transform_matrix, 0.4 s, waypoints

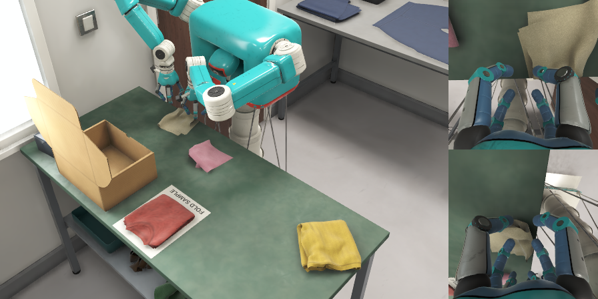R 261 -172 74, 1 7 -100, -77 63 3, 42, tips 0 -28 123, 28 0 123, 0 28 123, -28 0 123. L 250 -24 73, 4 -5 -100, 75 -65 6, 42, tips 0 28 123, 28 0 123, 0 -28 123, -28 0 123. Base. Camera 1237 1293 1257, -50 -58 -64, -74 67 -3
right matrix: -0.635 -0.773 0.015 0.261 -0.770 0.634 0.066 -0.172 -0.061 0.031 -0.998 0.074; gripper: 0.042; thumb: 0.000 -0.028 0.123; index: 0.028 0.000 0.123; middle: 0.000 0.028 0.123; ring: -0.028 0.000 0.123
left matrix: 0.655 0.754 0.044 0.250 0.756 -0.653 -0.048 -0.024 -0.007 0.065 -0.998 0.073; gripper: 0.042; thumb: 0.000 0.028 0.123; index: 0.028 0.000 0.123; middle: 0.000 -0.028 0.123; ring: -0.028 0.000 0.123
base: 0.000 0.000 0.000

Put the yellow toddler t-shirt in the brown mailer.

right matrix: -0.637 -0.771 0.001 0.312 -0.771 0.637 0.007 -0.185 -0.006 0.003 -1.000 0.129; gripper: 0.043; ring: -0.027 0.000 0.123
left matrix: 0.655 0.756 0.006 0.288 0.756 -0.655 -0.012 0.012 -0.005 0.012 -1.000 0.130; index: 0.029 0.000 0.123
base: 0.000 0.000 0.001
